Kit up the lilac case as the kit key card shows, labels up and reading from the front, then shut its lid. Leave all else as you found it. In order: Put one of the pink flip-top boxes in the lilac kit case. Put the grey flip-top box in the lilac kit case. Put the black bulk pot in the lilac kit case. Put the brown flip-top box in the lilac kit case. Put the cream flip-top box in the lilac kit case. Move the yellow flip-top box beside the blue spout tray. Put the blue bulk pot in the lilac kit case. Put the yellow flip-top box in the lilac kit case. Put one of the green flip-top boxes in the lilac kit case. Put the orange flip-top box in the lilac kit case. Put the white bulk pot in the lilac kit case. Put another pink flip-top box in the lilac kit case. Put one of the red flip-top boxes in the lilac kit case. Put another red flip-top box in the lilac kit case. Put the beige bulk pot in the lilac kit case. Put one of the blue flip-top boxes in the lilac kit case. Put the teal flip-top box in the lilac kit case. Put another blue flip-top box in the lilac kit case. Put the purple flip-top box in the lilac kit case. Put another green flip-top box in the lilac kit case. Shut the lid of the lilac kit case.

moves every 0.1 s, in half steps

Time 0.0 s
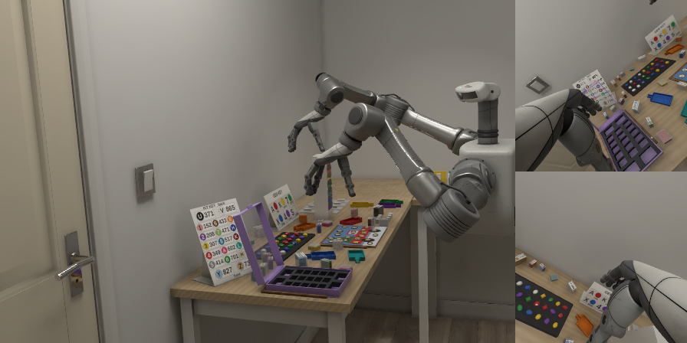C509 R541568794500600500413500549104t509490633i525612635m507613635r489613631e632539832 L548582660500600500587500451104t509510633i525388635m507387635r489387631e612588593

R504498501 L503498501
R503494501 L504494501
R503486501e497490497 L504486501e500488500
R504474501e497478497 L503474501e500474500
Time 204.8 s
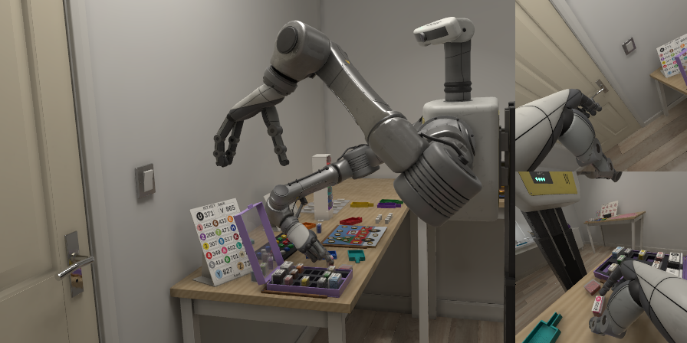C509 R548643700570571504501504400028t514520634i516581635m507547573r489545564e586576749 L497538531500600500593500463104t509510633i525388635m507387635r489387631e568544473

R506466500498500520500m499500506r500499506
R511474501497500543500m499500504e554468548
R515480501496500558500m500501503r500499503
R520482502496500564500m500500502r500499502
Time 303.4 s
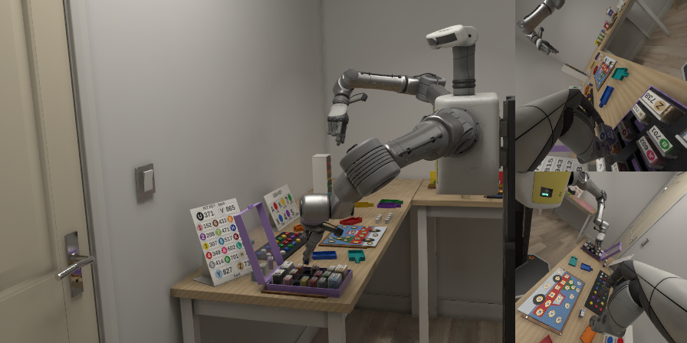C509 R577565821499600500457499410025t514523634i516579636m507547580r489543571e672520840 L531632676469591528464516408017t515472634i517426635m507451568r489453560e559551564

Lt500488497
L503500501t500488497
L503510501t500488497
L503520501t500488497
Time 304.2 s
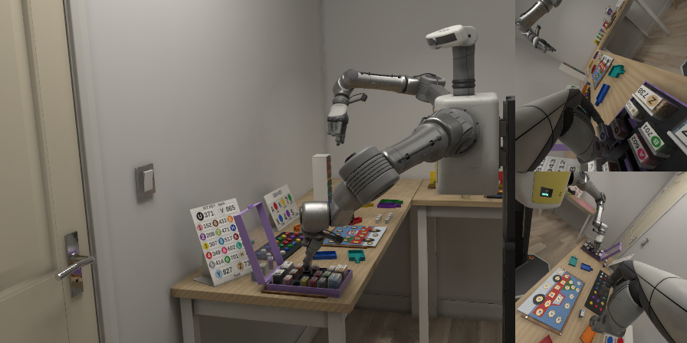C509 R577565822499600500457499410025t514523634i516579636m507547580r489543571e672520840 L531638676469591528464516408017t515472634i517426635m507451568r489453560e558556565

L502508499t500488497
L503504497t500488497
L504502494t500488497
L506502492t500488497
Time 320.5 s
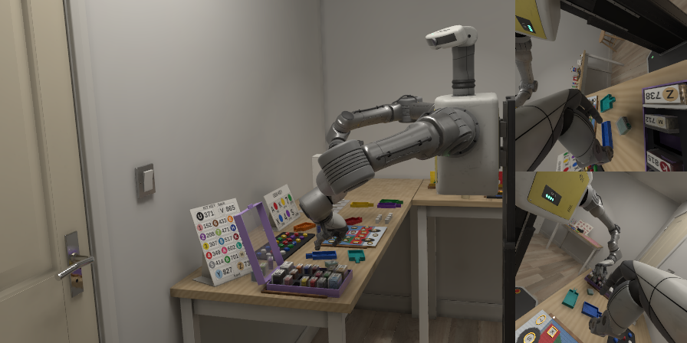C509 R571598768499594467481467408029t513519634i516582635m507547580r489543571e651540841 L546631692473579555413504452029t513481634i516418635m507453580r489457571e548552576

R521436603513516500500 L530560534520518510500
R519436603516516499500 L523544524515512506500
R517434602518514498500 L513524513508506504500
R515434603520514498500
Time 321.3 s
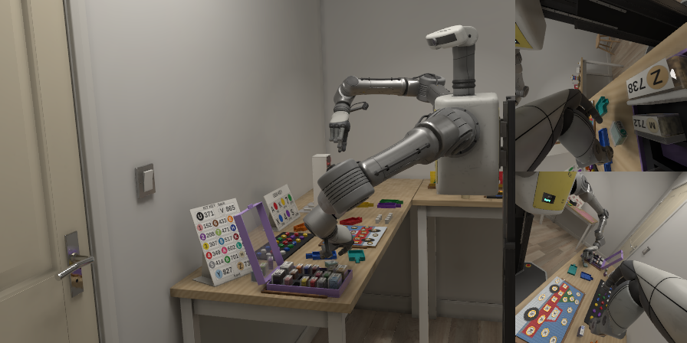C509 R577571812497600491461490408029t513519634i516582635m507547580r489543571e672520840 L551641698475571566408504461029t513481634i516418635m507453580r489457571e548564580

R502462558515508495500
R500474544513506496500
R499486523
hold
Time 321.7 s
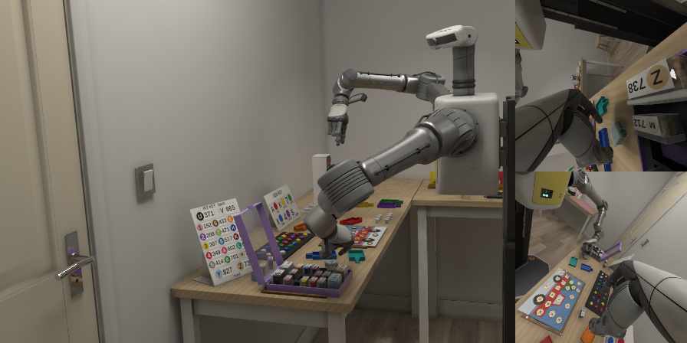C509 R577566822499600499457499410029t513519634i516582635m507547580r489543571e671519839 L551641698475571566408504461029t513481634i516418635m507453580r489457571e548564580

hold
hold
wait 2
R501498496 L501500496
hold
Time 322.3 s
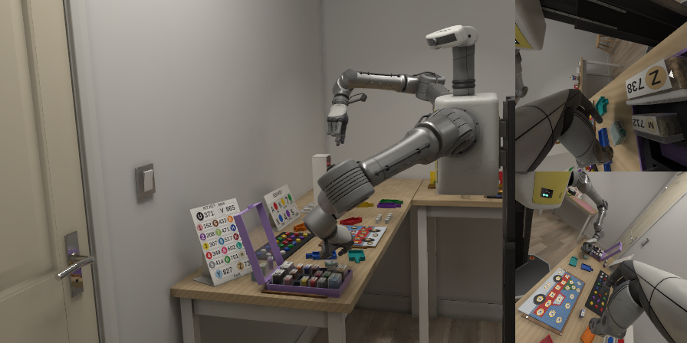C509 R577566822499600499457499410029t513519634i516582635m507547580r489543571e671519839 L551641697475571566408503461029t513481634i516418635m507453580r489457571e548564579

hold
hold
R503498497 L501510497500504500500
L503520497500506500500
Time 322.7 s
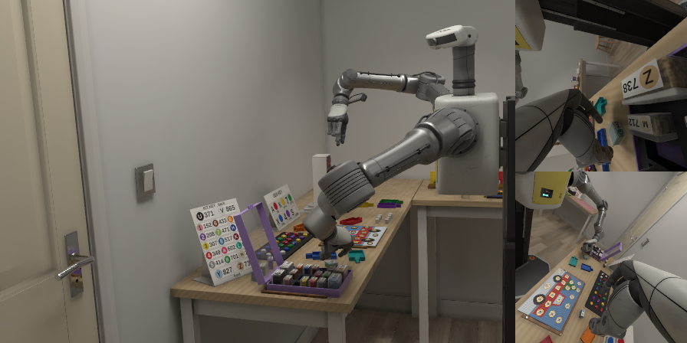C509 R577566822499600499457499410029t513519634i516582635m507547580r489543571e671519839 L551643697476571567407504463029t513481634i516418635m507453580r489457571e548565579

R501498497 L503526497500506500500
L501526497
L502520499
L502512499
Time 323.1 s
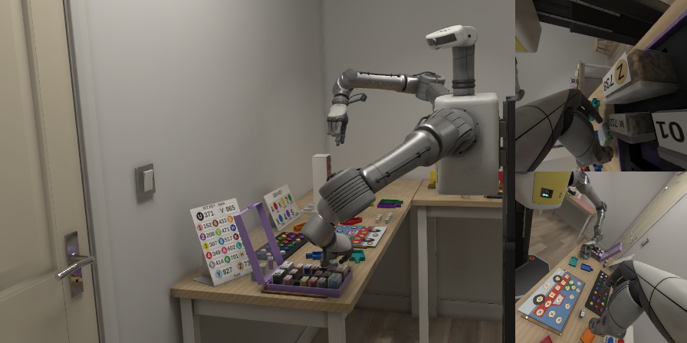C509 R577566821499600499457499410029t513519634i516582635m507547580r489543571e671519839 L551648697477571567407504464029t513481634i516418635m507453580r489457571e548569581

hold
hold
hold
Lt501496500i500503500
Lt501493500i500507500
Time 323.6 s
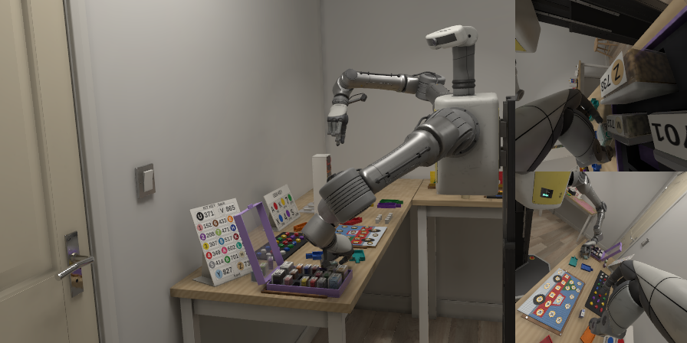C509 R577566821499600499457499410029t513519634i516582635m507547580r489543571e671519839 L551648697477571567407504464027t514479634i516419635m507453580r489457571e549569581

Lt502490500i500510500
Lt500499500i500501500
Lt500495499i501505499m500500499r500500499
Lt500491498i501509498m500500496r500500497
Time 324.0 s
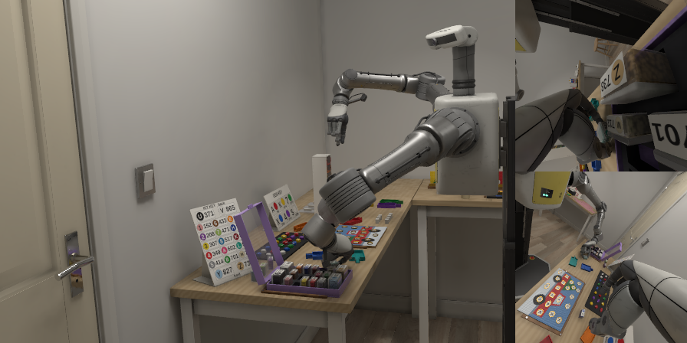C509 R577566821499600499457499410029t513519634i516582635m507547580r489543571e671519839 L551648697477571567407504464020t515474634i516424635m507453580r489457571e549569581

Lt501487497i501513497
Lt501488498i501511498m500500497r500500497
L502494499t500488498m500500497r500500497
L502486499t500489498m500500497r500500497
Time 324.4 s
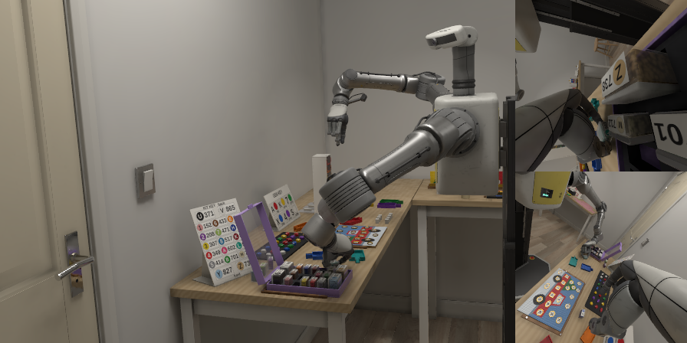C509 R577566821499600499457499410029t513519634i516582635m507547580r489543571e671519839 L551648697477571567407504464017t515472634i517425635m507453575r489456567e548569581

L500476500t500489497m500500497r500500497e495482497
L501466497t500489497m500500497r500499497e493474498
L501470497t500489497m500500497r500499497
L502484499t500489497i501512497m500500497r500499497
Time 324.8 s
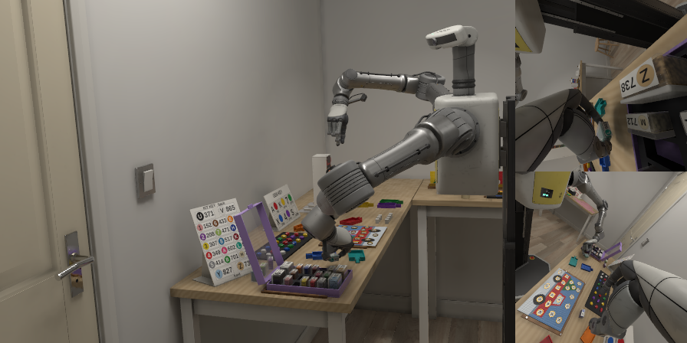C509 R577566821499600499457499410029t513519634i516582635m507547580r489543571e671519839 L551642697477571567407503464016t515472634i517425635m507453571r489456563e548565580

Lt500490498m500500497
Lt500489498m500499497r500499498
Lt500489498
L501492497497496497500t500489498i502511498r500499499
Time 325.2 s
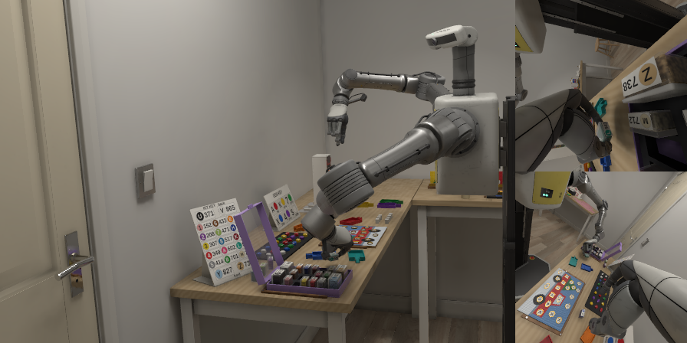C509 R577566821499600499457499410029t513519634i516582635m507547580r489543571e671519839 L551642697477571567407504464017t515472634i516426635m507452568r489455561e548564580

L500476494488488489500t500489497r500499499
L497470490479480482500t500489497
L495476491472472473500t500488497
L491484492467468469500t500489497
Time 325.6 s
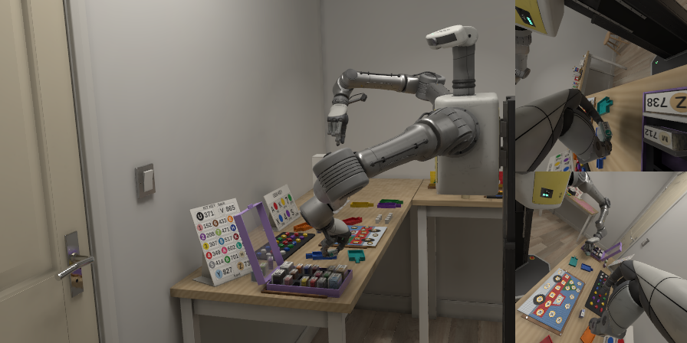C509 R577566821499600499457499410029t513519634i516582635m507547580r489543571e671519839 L550638695479582553413509451017t515472634i517426635m507452568r489454560e545557581

L492488494465466465500t500489497
L492492496467464463500t500489497
L493492498469462462500t500489498
L493492498469462462500t500489498e480480528
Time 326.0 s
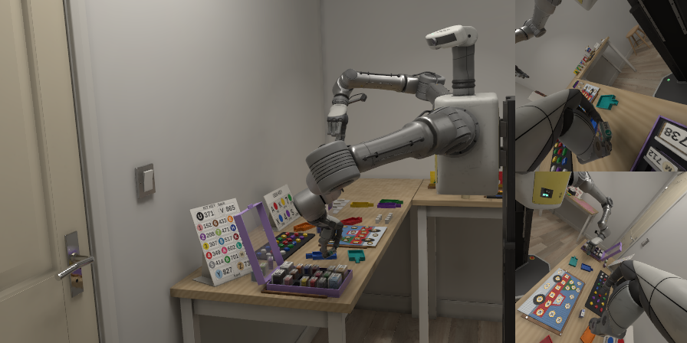C509 R577566821499600499457499410029t513519634i516582635m507547580r489543571e671519839 L549636693495597523436515424017t515472634i517426635m507452568r489454560e541553585

L496494499470462459500t500489498
L497496499472462459500t500489497
L499496498474464458500t500489497
L501496496476464458500t500489497
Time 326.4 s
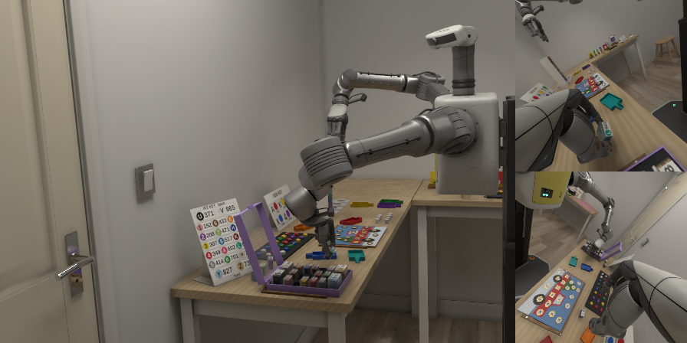C509 R577566822499600499457499410029t513519634i516582635m507547580r489543571e671519839 L549636692522597505464513408017t515472634i517426635m507452568r489454560e538551590

L504496494477464455500t500489497
L510500492479464454500t500489497
L513502489479466454500t500489498e498512507
L517504488482468458500t500489498e502512499
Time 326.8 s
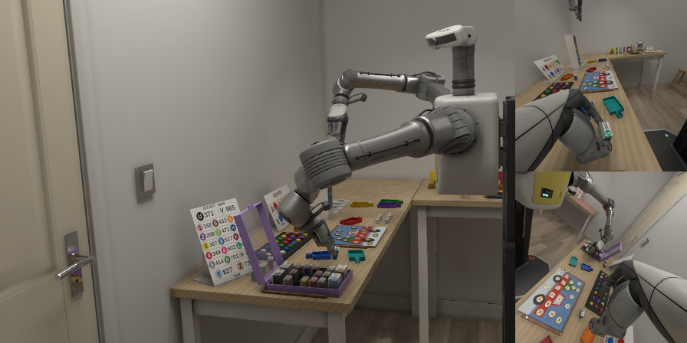C509 R577566822499600499457499410029t513519634i516582635m507547580r489543571e671519839 L552636691553585500493504400017t515472634i517426635m507452568r489454560e538553591

L519506487488472462500t500489498e504516499
L521514487489478468500t500489497
L519520487492484475500t500489497
L513518489496490487500t500489497
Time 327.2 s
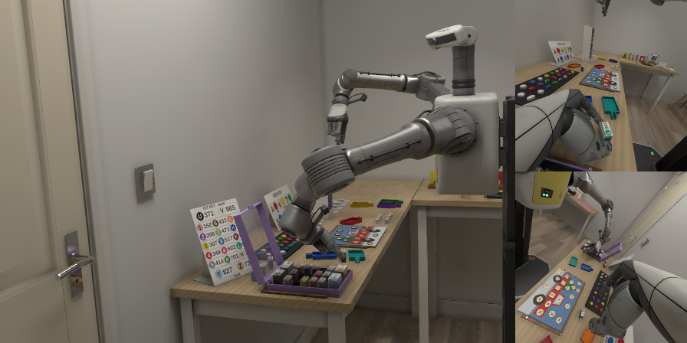C509 R577566821499600499457499410029t513519634i516582635m507547580r489543571e671519839 L557639688570572503508497400017t515472634i517426635m507452568r489454560e539556590

L506508494t500489498
L501502497500500500500t500489498
L502500499t500489498
Lt500489497
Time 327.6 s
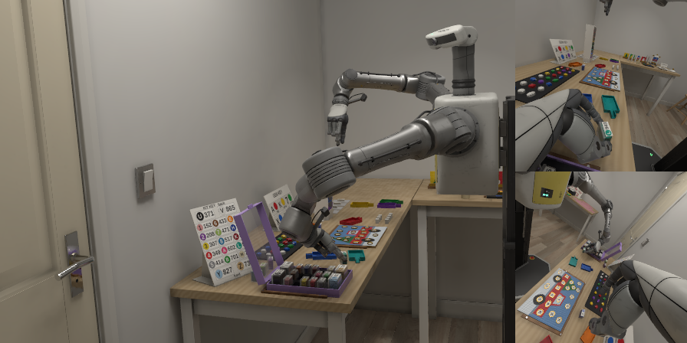C509 R577566822499600499457499410029t513519634i516582635m507547580r489543571e671519839 L557639688570571504509497400017t515472634i517426635m507452568r489454560e540557589

L502506499t500489497
L502518499t500489497
L502524499t500489497
L500522500t500489498
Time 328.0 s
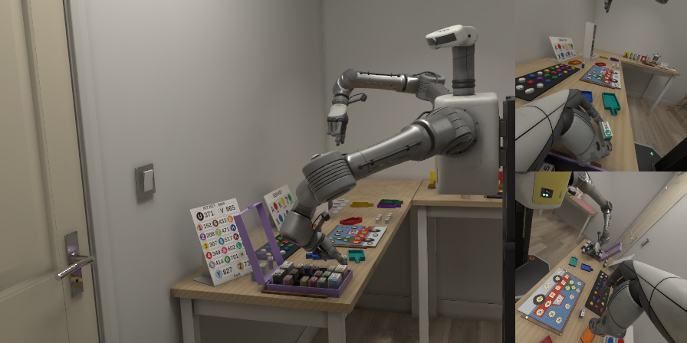C509 R577566822499600499457499410029t513519634i516582635m507547580r489543571e671519839 L557643688570571504509497400017t515472634i517426635m507452568r489454560e540560590

L500518500t499489498
L501512497t499489498
L501506497t500489497
Lt500489497
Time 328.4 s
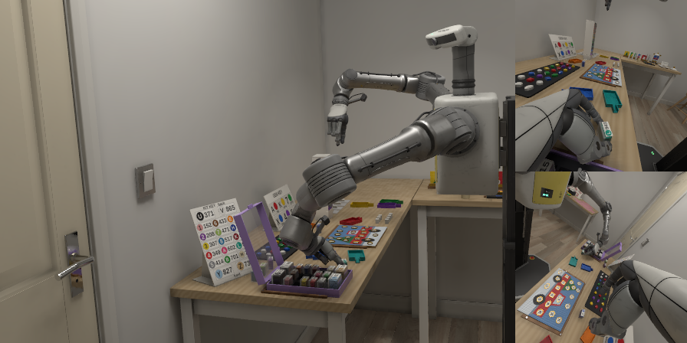C509 R577566821499600499457499410029t513519634i516582635m507547580r489543571e671519839 L557646688570571504509497400017t515472634i517426635m507452568r489454560e540562591

Lt500488497
Lt500488497
Lt500489497
Lt500494499i501505499
L501498497t500500501i500501500
L501496497t500501500i500499500
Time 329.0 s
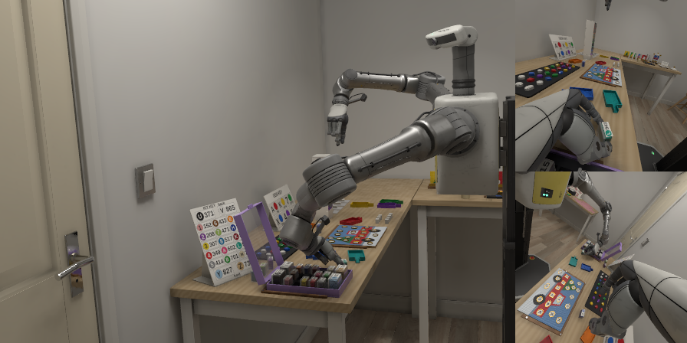C509 R577566822499600499457499410029t513519634i516582635m507547580r489543571e671519839 L557645688570571504509497400019t515474634i517426635m507452568r489454560e540562591

hold
Lt500500499i500499500
L502496499t500501500i500499500
L502492499t499505500i500495500m500500501r500500501
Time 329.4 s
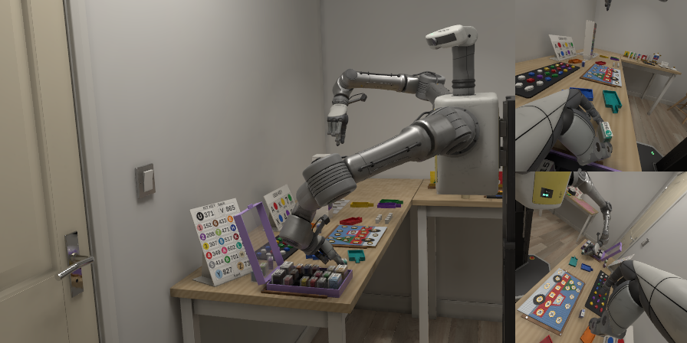C509 R577566821499600499457499410029t513519634i516582635m507547580r489543571e671519839 L557645688570571504509497400021t514475634i517424636m507452568r489454560e540562591

L502486499t499506500i500494500m500501506r500502505
R501506483 L501478497m500502508r500503507
R497518459500496500500 L501466496m500502508r500503507
R493532433500492500500 L488450483503502503500m500500506r500501506e503464482
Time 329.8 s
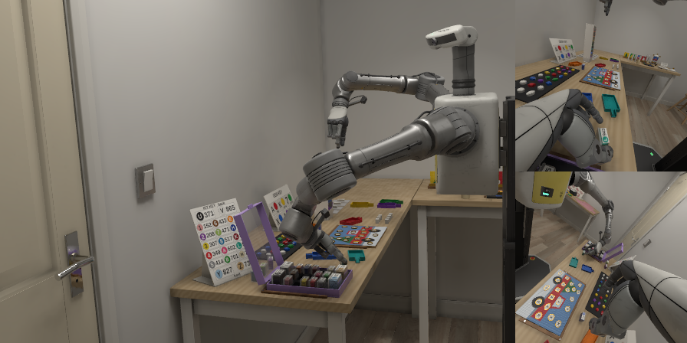C509 R576569816499600499459499409029t513519634i516582635m507547580r489543571e671519840 L557639688570571504508497400028t514480634i517418636m507454576r489457567e540559589

R490542411500490500500 L467436458505506509500m500499504r500500504
R489550396500490500500 L451426440506508513500m500499503
R489552390500490500500 L445420436507510515500r500500502
R488554388501490502500e449526504 L443416436508510516500r500500501
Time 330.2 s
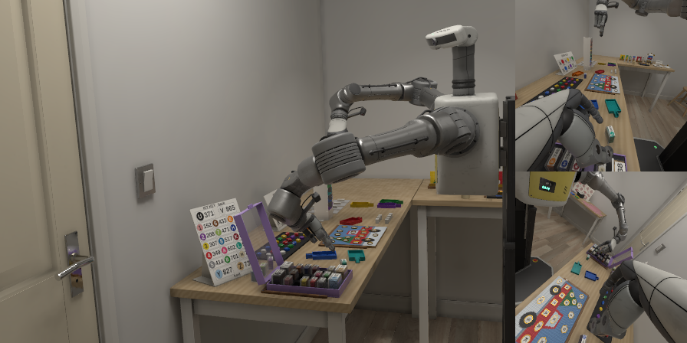C509 R573580794500600500466500406029t513519634i516582635m507547580r489543571e664524841 L546624676562578504503502400029t514480634i517418636m507453580r489457571e544548580

R487556391499490503500e442526502 L443414441506510519500
R487554391498490501500 L443412443504512520500
R487556391498490501500 L441410443504512520500
R487556391499490503500 L444410445505512522500e521450480
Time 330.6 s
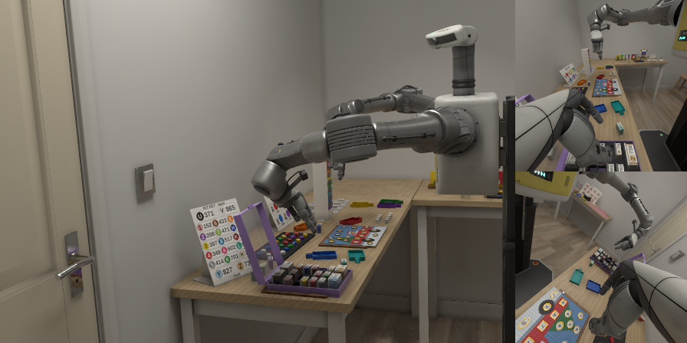C509 R570592771500600500473500404029t513519634i516582635m507547580r489543571e651530841 L532605664550587503495506400029t514480634i517418636m507453580r489457571e551536572

R489554390501490502500 L446410444504512524500e523448482
R489554390500490500500 L446408446502512527500
R487554391498490501500 L447410448501512527500
R487556391499492503500 L450408449501514529500
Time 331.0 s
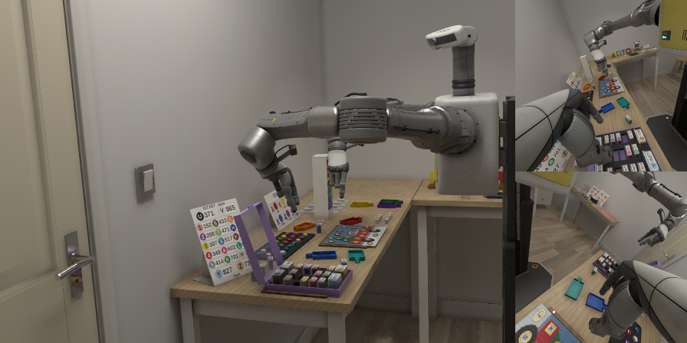C509 R567604748501600500480500402029t513519634i516582635m507547580r489543571e632542837 L520586652531595501484506401029t514480634i517418636m507453580r489457571e557525567

R487556391499492503500 L452412449502514531500
R488556392499490503500e409562448 L457418453502512531500
R488556392499490503500 L465428459499510530500
R488554392501490502500 L474442466501510527500
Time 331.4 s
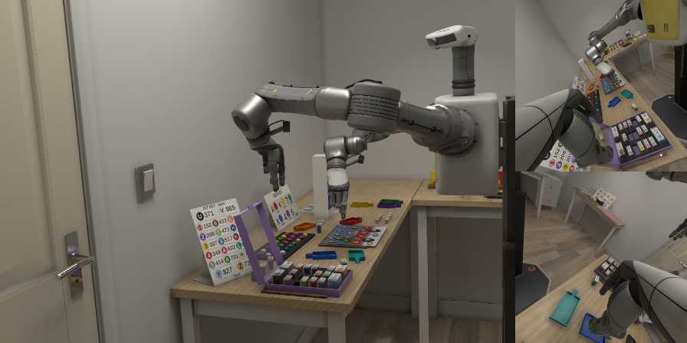C509 R564616725500600500487500401029t513519634i516582635m507547580r489543571e612555826 L510570642509600501475503403029t514480634i517418636m507453580r489457571e562519564

R488556392501490502500 L481456473501508523500
R486556393499490503500 L487470481499506517500
R487556395498492501500
R487552403499492503500
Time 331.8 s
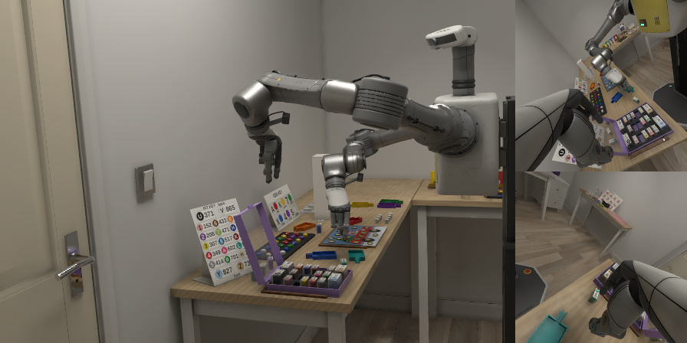C509 R561628702501600500495500400029t513519634i516582635m507547580r489543571e597568809 L507565639499600501471500404029t514480634i517418636m507453580r489457571e565517562

R489544415501492502500
R493538433501494502500
R495530451499496503500
R497520472499496503500 L505496503
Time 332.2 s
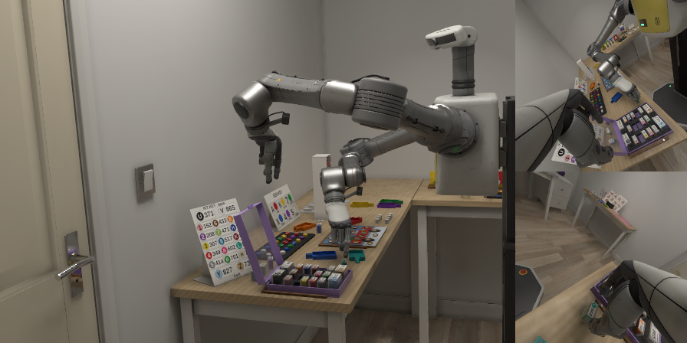C509 R559635689500600500499500400029t513519634i516582635m507547580r489543571e589576795 L507566639499600501471500404029t514480634i517418636m507453580r489457571e565517563

R500508487
hold
hold
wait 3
R503498503 L503498503
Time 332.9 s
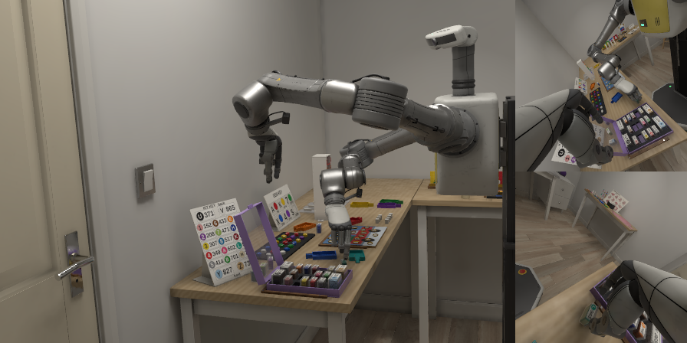C509 R559636687500600500500500400029t513519634i516582635m507547580r489543571e589577793 L507565639500600501471500404029t514480634i517418636m507453580r489457571e565517563

R504498505
hold
hold
hold
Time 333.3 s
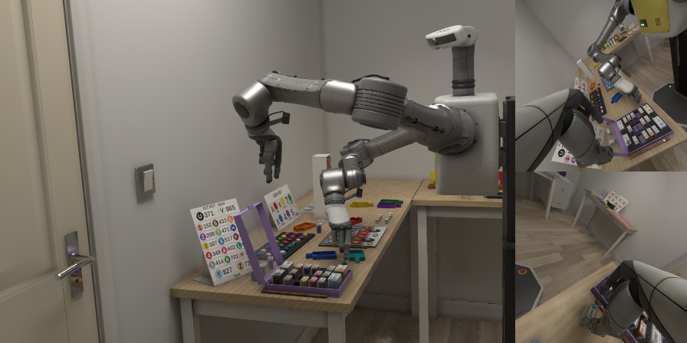C509 R559636688500600500500500400029t513519634i516582635m507547580r489543571e589577794 L507565639500600501471500404029t514480634i517418636m507453580r489457571e565517563

R499512504500508500500
R498522507500516500500
R500526506500512500500
R501526504
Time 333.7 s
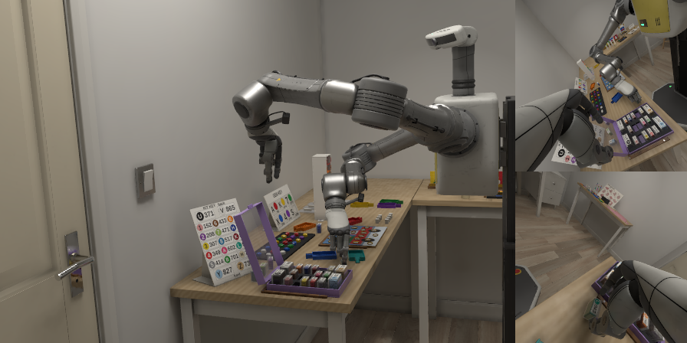C509 R558641689500600500493500400029t513519634i516582635m507547580r489543571e591581794 L507565639499600501471500404029t514480634i517418636m507453580r489457571e565517563

R503520501
R503512501
R503506501
hold
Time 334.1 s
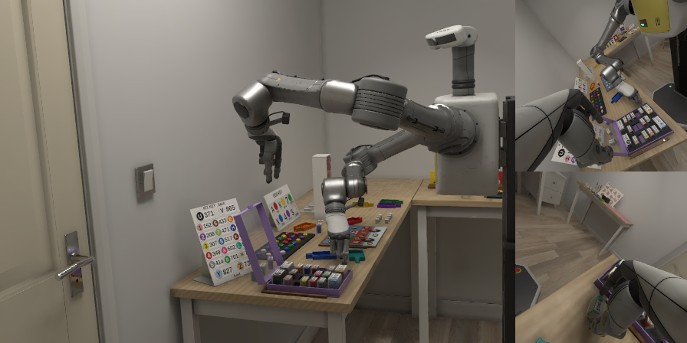C509 R558644689500600500493500400029t513519634i516582635m507547580r489543571e592583794 L507565639500600501471500404029t514480634i517418636m507453580r489457571e565517563

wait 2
Rt500503500i500497500
Rt501505500i500495500
Ri500495500
Rt501504500i500495500
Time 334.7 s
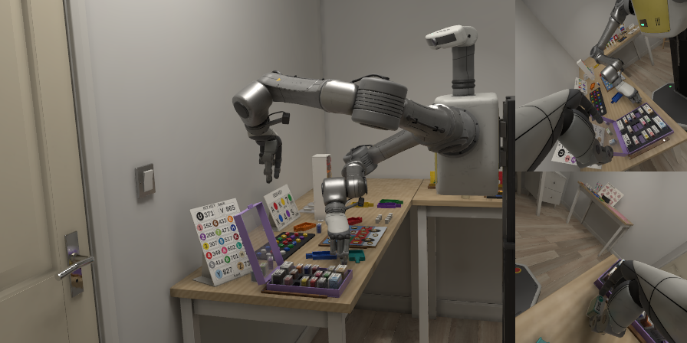C509 R558644689500600500493500400023t514523634i516578635m507547580r489543571e592583794 L507565639500600501471500404029t514480634i517418636m507453580r489457571e565517563

Rt501503500i500495500
Rt501503500
Rt501503500i500497500
Ri500497499
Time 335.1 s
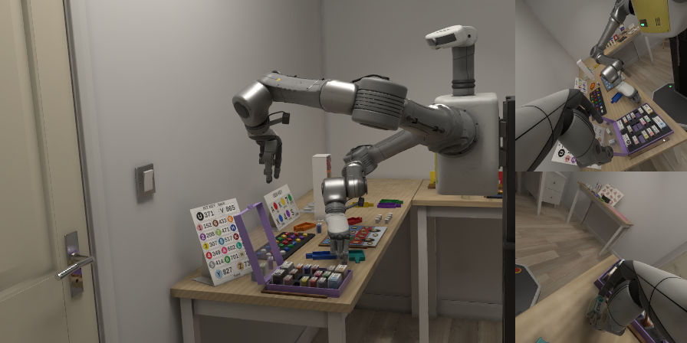C509 R558644689500600500493500400019t514526634i516575636m507547580r489543571e592583794 L507565639500600501471500404029t514480634i517418636m507453580r489457571e565517563

Rt500507499i501492498m500500498r500500498
Rt501511497i502488497m500500496r500500497
R502494499t501512497i502488497r500500497
R503486501t501513497i501488497m500500496r500500497
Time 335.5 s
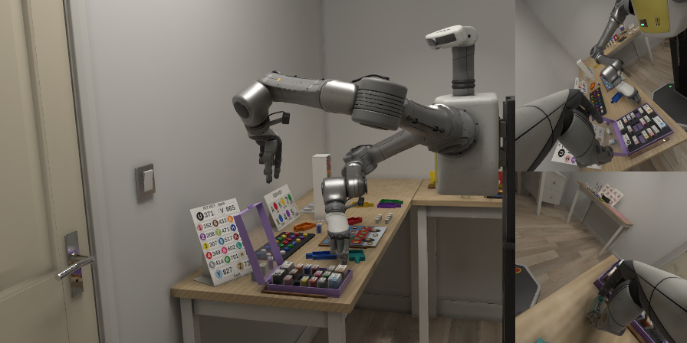C509 R558643689500600500493500400017t515527634i517573635m507547577r489543568e592583794 L507565639500600501471500404029t514480634i517418636m507453580r489457571e565517563

R503474501t501512497m500500497r500500497
R503466501t501512497m500500497r500500497
R503470501t501512497m500500497r500500497
R503482501t501512497m500500497r500501497
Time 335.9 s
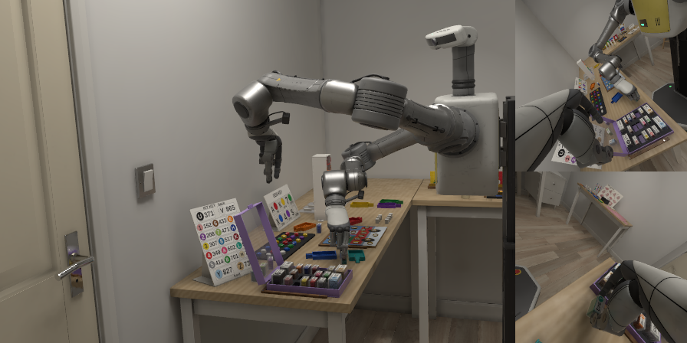C509 R558637689500600500493500400017t515527634i516573635m507547573r489543564e591579795 L507565639500600501471500404029t514480634i517418636m507453580r489457571e565517563

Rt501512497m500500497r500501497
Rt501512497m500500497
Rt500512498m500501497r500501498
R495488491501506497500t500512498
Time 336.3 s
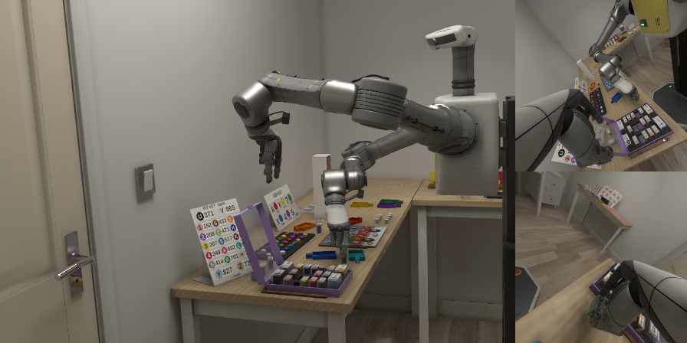C509 R558637689500600500492500400017t515527634i516573635m507548569r489545561e591579795 L507565639500600501471500404029t514480634i517418636m507453580r489457571e565517563

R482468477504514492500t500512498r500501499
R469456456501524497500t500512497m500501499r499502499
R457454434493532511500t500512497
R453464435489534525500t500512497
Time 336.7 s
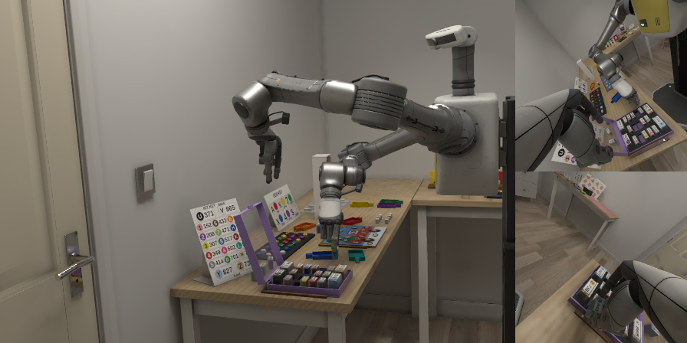C509 R550629678498600499474498404018t515527634i516573635m507549568r489547560e586579787 L507566639500600501471500404029t514480634i517418636m507453580r489457571e565517563

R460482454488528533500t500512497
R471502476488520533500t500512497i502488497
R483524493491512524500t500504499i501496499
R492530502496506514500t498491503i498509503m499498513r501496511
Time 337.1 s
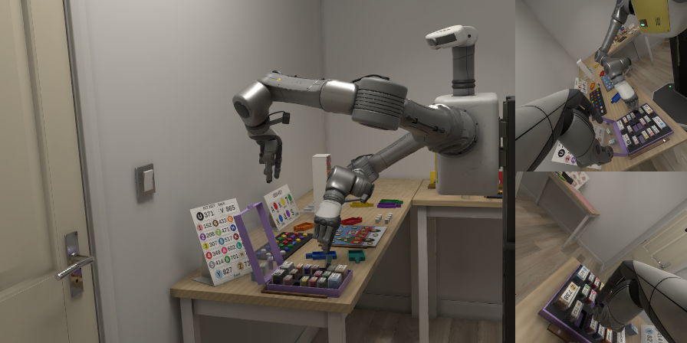C509 R543631673479598494463486408000t517539631i518561632m507549568r488547560e591591782 L507565639499600501471500404029t514480634i517418636m507453580r489457571e565517563

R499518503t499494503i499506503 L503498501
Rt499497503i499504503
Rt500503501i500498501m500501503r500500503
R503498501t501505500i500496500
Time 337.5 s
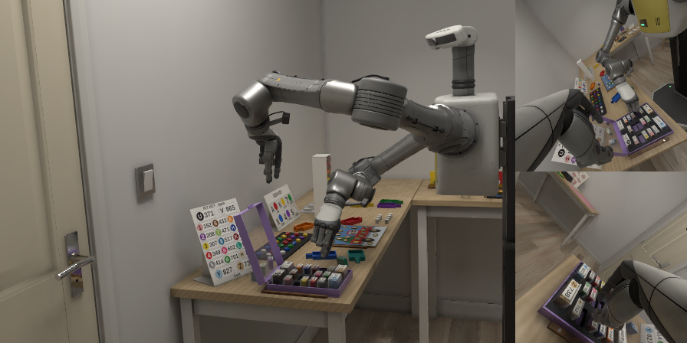C509 R542632673477597494463486408007t516534635i517567636m506547580r489543571e592594782 L507565639500600501471500404029t514480634i517418636m507453580r489457571e565517563

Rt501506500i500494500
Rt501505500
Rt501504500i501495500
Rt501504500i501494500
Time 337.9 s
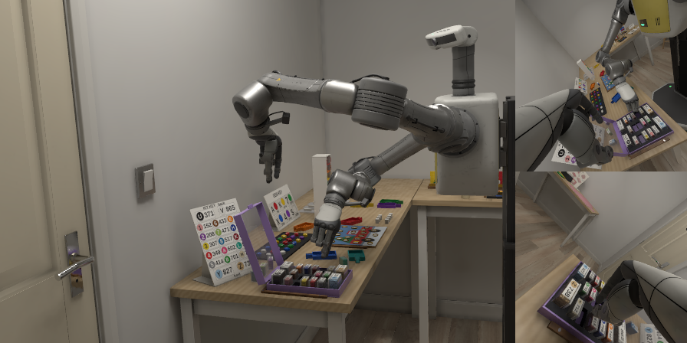C509 R542632673477597494463486408000t517540634i517561636m507547580r489543571e592594782 L507565639500600501471500404029t514480634i517418636m507453580r489457571e565517563

R503498503t500499500i500499500
R497496522494502494500t499495500i499506500
R486492549484506484500t499491500i499511500
R479496578477510476500t498489500i499513500
